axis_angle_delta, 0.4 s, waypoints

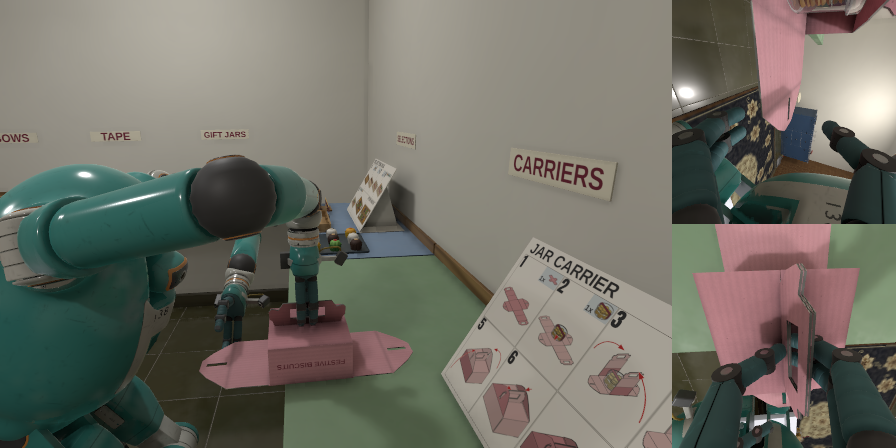R 441 -101 92, 0 -9 -100, 4 -100 9, 0, tips 0 -5 143, 12 12 146, -12 12 146. L 266 -48 16, -7 -94 -35, -3 -35 94, 85, tips 0 52 145, 12 -51 147, -12 -51 146. Base. Camera 432 -804 471, 10 96 -26, 99 -10 -1

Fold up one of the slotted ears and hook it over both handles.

right position: 0.0 0.1 -0.2; rotation: -1.00 0.01 0.00 4.9; gripper: 0.0; thumb: 0.0 0.6 -0.3; index: 0.0 -0.4 -0.1; middle: 0.0 -0.5 -0.2
left position: 0.0 -4.3 3.2; rotation: -0.38 0.00 0.93 0.8; thumb: 0.0 0.0 0.0; middle: 0.0 0.0 0.0
base: 0.0 0.0 0.0
